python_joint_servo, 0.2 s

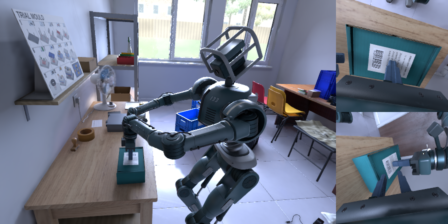R joints 55 46 -66 83 -51 55 -168, 508 -106 116, 5 90 -44, 3 44 90, 31. L joints 77 9 -86 71 77 -87 60, 514 1 81, 2 0 -100, 3 100 0, 0. Torso joints 359. Base. Camera 512 866 703, -19 -90 -38, -98 19 6
right.servo_j([0.952, 0.805, -1.160, 1.452, -0.896, 0.960, -2.924])
right.gripper.move(0.031)
left.servo_j([1.349, 0.155, -1.507, 1.236, 1.341, -1.515, 1.049])
left.gripper.move(0.000)
torso.move(0.359)
base.move(0.000, 0.000, 0.000)

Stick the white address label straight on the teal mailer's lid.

right.servo_j([1.053, 0.872, -1.196, 1.508, -0.968, 1.017, -2.796])
right.gripper.move(0.038)
left.servo_j([1.343, 0.155, -1.512, 1.227, 1.340, -1.514, 1.043])
